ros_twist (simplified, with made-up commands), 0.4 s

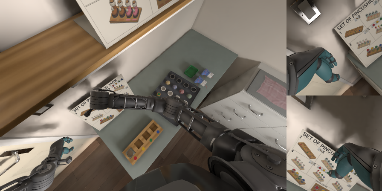R 485 166 295, 0 -1 -100, 92 40 0, 33, tips 15 23 124, 24 71 125, 6 70 125, -10 41 66. L 296 428 209, 0 2 -100, -96 -28 -1, 29, tips 15 -25 124, 24 -69 125, 6 -69 126, -10 -40 66. Base. Head -19 69. Camera 213 -18 871, 34 -12 -93, -33 -94 0

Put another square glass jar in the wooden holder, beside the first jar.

right_twist: {linear: {x: 0.130, y: 0.047, z: -0.006}, angular: {x: 0.00, y: 0.00, z: 0.00}}
right_gripper: {position: 0.033}
right_thumb: {thumb_x: 0.000, thumb_y: 0.000, thumb_z: 0.000}
right_index: {index_x: 0.000, index_y: 0.000, index_z: 0.000}
right_middle: {middle_x: 0.000, middle_y: 0.000, middle_z: 0.000}
right_ring: {ring_x: 0.000, ring_y: 0.000, ring_z: 0.000}
left_twist: {linear: {x: 0.000, y: 0.000, z: 0.000}, angular: {x: 0.00, y: 0.00, z: 0.00}}
left_gripper: {position: 0.029}
left_thumb: {thumb_x: 0.000, thumb_y: 0.000, thumb_z: 0.000}
left_index: {index_x: 0.000, index_y: 0.000, index_z: 0.000}
left_middle: {middle_x: 0.000, middle_y: 0.000, middle_z: 0.000}
left_ring: {ring_x: 0.000, ring_y: 0.000, ring_z: 0.000}
cmd_vel: {linear: {x: 0.000, y: 0.000}, angular: {z: 0.000}}
head: {pan: 0.00, tilt: 0.00}
